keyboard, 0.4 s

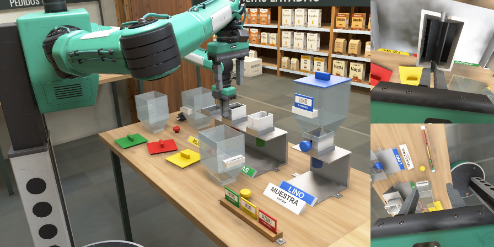R 106 271 998, 0 100 0, -88 0 -48, 60. L 128 523 1434, 1 100 0, 53 -1 -85, 8. Base. Camera 710, -3 36 93, 100 8 0

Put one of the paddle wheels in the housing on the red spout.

L> f6 x8
